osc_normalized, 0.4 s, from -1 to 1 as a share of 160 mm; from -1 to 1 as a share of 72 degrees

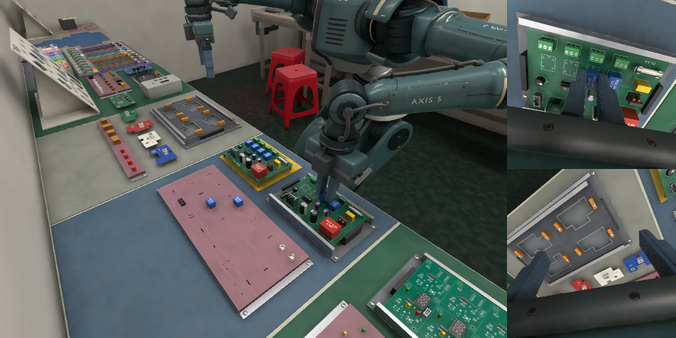R 485 -21 204, 0 0 -100, 0 100 0, 110. L 319 414 47, 3 -1 -100, -35 94 -2, 14. Base. Camera 572 768 454, -20 -75 -63, -96 29 -4

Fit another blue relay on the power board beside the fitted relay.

[0.000, 0.000, 0.000, 0.000, 0.000, 0.000, -1.00, 0.001, -0.001, -0.031, -0.006, -0.004, -0.007, 1.00, 0.000, 0.000, 0.000]
